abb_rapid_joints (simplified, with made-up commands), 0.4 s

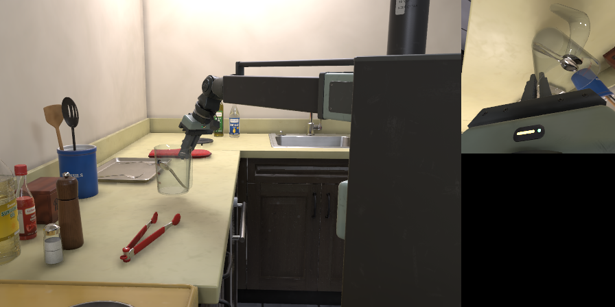R joints -81 360 13 -62 164, 154 997 139, -12 49 -86, -99 -9 9, 8. Torso joints 770. Camera -654 -128 410, 66 73 -19, 74 -67 0
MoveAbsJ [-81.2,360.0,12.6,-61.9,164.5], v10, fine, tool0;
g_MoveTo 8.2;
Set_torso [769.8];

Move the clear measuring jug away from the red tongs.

MoveAbsJ [-81.1,359.9,13.0,-61.9,164.3], v80, fine, tool0;
g_MoveTo 0.0;
Set_torso [744.1];
